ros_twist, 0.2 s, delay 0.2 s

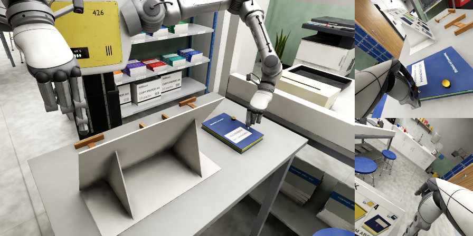R 585 -89 346, 0 0 -100, 98 18 0, 71, tips 9 -10 133, 17 107 136, 7 47 81, -11 43 72. L 423 548 46, 2 -2 -100, -55 83 -3, 4, tips 17 -36 122, 19 -65 124, 7 -48 68, -11 -46 60. Base. Camera 971 -75 565, -74 38 -55, 43 90 4

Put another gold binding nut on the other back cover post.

right_twist: {linear: {x: 0.000, y: 0.000, z: 0.000}, angular: {x: 0.00, y: 0.00, z: 0.00}}
right_gripper: {position: 0.072}
right_thumb: {thumb_x: 0.000, thumb_y: 0.000, thumb_z: 0.000}
right_index: {index_x: 0.000, index_y: 0.000, index_z: 0.000}
right_middle: {middle_x: 0.000, middle_y: 0.000, middle_z: 0.000}
right_ring: {ring_x: 0.000, ring_y: 0.000, ring_z: 0.000}
left_twist: {linear: {x: -0.002, y: 0.002, z: -0.025}, angular: {x: 0.02, y: -0.03, z: 0.00}}
left_gripper: {position: 0.000}
left_thumb: {thumb_x: 0.000, thumb_y: 0.000, thumb_z: 0.000}
left_index: {index_x: 0.000, index_y: 0.000, index_z: 0.000}
left_middle: {middle_x: 0.000, middle_y: 0.000, middle_z: 0.000}
left_ring: {ring_x: 0.000, ring_y: 0.000, ring_z: 0.000}
cmd_vel: {linear: {x: 0.000, y: 0.000}, angular: {z: 0.00}}
